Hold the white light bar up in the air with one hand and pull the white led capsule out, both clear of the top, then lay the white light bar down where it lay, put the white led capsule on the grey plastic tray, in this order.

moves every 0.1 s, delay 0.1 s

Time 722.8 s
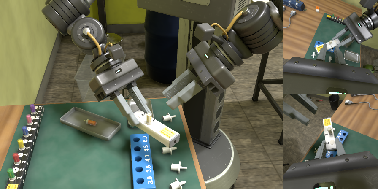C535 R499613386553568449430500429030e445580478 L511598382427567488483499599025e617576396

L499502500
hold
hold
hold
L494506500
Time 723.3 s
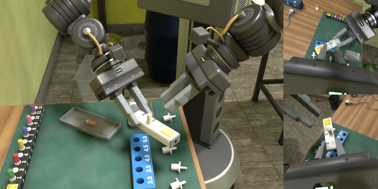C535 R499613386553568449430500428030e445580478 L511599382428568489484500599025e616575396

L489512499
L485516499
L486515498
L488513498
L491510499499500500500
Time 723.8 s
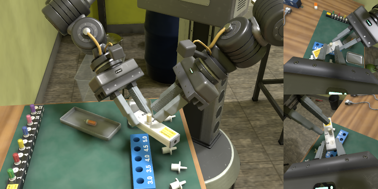C535 R499613386553568449430500429030e445580478 L504606381428568489484500599025e611579396

L495506500
hold
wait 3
L500500500500500500475
hold
hold
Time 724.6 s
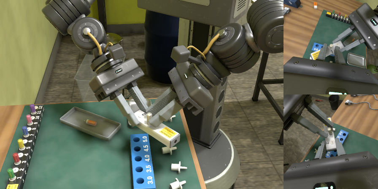C535 R499613386553568449430500428030e445580478 L503608381428568488484500599025e610580396

hold
hold
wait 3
L500497501
L500494501
R500500501 L499492501
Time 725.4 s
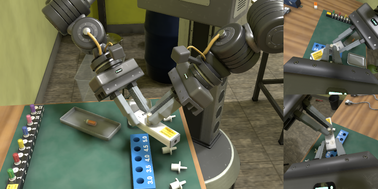C535 R499613386553567449430500428030e445580478 L503607381428568488484501599010e610580395

L499491501
L499489501
L500486500
L501488500
L501489500
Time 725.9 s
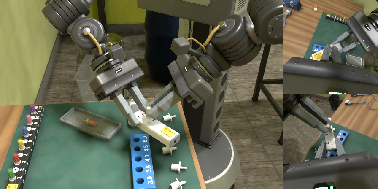C535 R499613386553567449430500429030e445580478 L503603381428568488484500599010e609578395

hold
hold
L500500500
hold
hold
R491500500499501499500 L501500501503498500500
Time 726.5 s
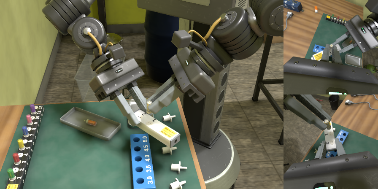C535 R499613386553568449430500428030e445580478 L503600381428568488484500599010e609576394

R480502501498502499500 L502500501506495501500
R470503501498502498500 L503500500509492501500
R464504500498503498500 L504500500511491501500
R456504498498505499500 L506499500512489501500
R450505496499507499500 L507500499514488502500
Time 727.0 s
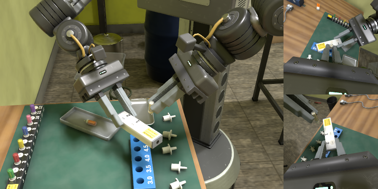C535 R489614386553565445428500431030e439582482 L504600381428568489475489596010e609576395

R446505494500509500500 L507499499515487502500
R445507491501511501500 L506500499515487502500
R451516490502511502500 L506500500515487502500e509495501
R461526491502509502500 L507500500515487502500e510493501
R476534494502506501500 L507499500515487502500e508494501
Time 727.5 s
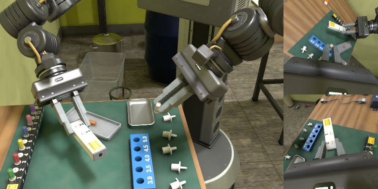C535 R463619382543566438418500443030e432580486 L507600380428568490455464582010e613576395

R490535497 L507500500515487502500
R498532499 L507500500516487501500
R499525500 L507500499516487501500
R500518501 L506499500515487501500
R501512500 L506500500515487501500
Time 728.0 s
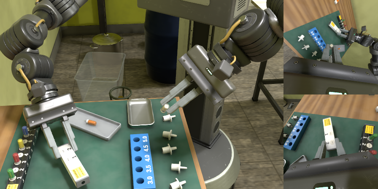C535 R456636380539567437415500447030e436585485 L511600380427568493439441553010e617575396

R501508500 L507500500515487501500
R500506500 L507500499515487501500
R500504500 L506499500515487501500
L506499500515487501500
R500500501 L506500500515487501500
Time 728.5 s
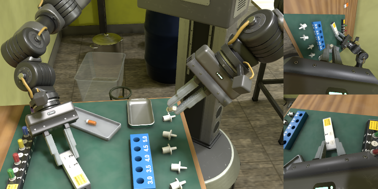C535 R456639380539567437415500447030e437586485 L514600380427569494432430524010e619576397

L506500499514488501500
L505500499512490501500
L504500500509492501500
L503499501507494500500
L503499500506495500500
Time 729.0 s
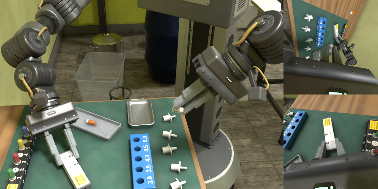C535 R456639380539567437415500447030e437586485 L517600380427568495432427494010e621576398

hold
hold
hold
R500500500500500500516
hold
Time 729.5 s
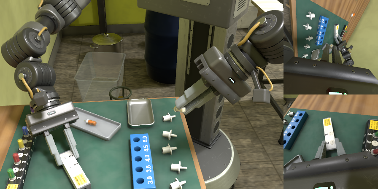C535 R456639380539567437415500447030e437586485 L518600380427568495433427487010e622576398

hold
hold
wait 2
R499491502 L495501504503498500500
R498482504 L491503507507495500500
R496474505 L486504510509493500500e491500497
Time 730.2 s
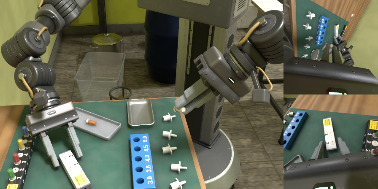C535 R456637381539567437415500447046e435585486 L517600380427568496433428484010e620577397

R496470507 L484505512511492500500e489496496
R496467510 L481505514513490500500
R497468514e485496510 L479506516515489500500
R498473515 L477507516516489500500
R498480515 L476507517517489499500
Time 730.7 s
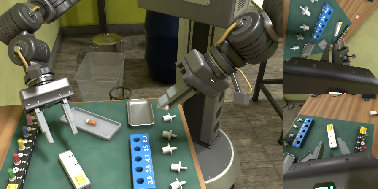C535 R454623385539567437415500447046e429582489 L508603386427569499437433460010e614577396

R499486512500499500500 L476508517517488499500
R499491509 L477507517516487498500
R500495505 L477507517516488498500
L477507516516488498500e478501498
L476508516516488498500e480498498
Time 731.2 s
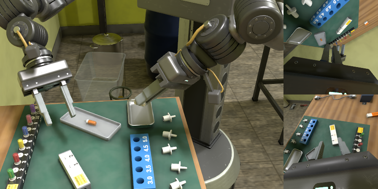C535 R454616390539567437415500447046e424582493 L495607396429570505449453428010e599581394

L476507517516488498500e479500499
L477507518516488498500
L477508517516488498500
L477511516516488497500
L477516516516488497500
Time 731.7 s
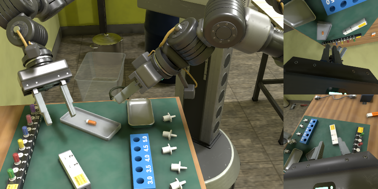C535 R454616390540567437415500447046e424582493 L484611403429570509464476410010e590582394

L479523515514489497500
L483530513511491498500
L489532509507494499500
L494530504504496500500
L498524502
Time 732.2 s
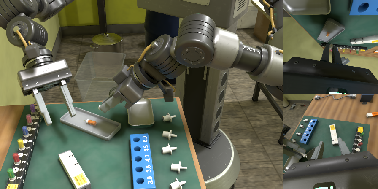C535 R454616390540567437415500447046e424582493 L474625410430571513481499402010e580594399

L500517500
L501508500500500500500
hold
hold
hold
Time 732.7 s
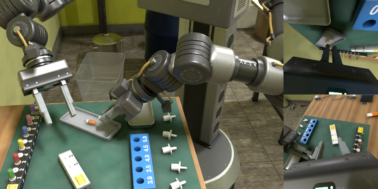C535 R454616390540567437415500447046e424582493 L474631410430571513482500402010e581596400

hold
L500508500
L500515500
L500517500
L500513500
L500510501
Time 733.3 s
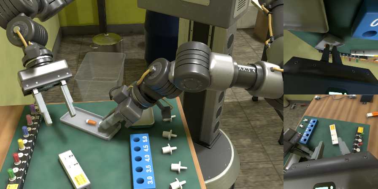C535 R454616390540567437415500447046e424582493 L474636410430571513482500402010e582599401

L500507501
L500504500
hold
hold
L500500500500500499511
hold
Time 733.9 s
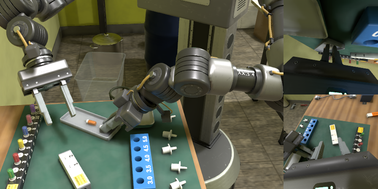C535 R454616391540567437415500447046e424582493 L474639410430571513482500402010e582601402

L500500500500500500500
hold
hold
hold
L501493500
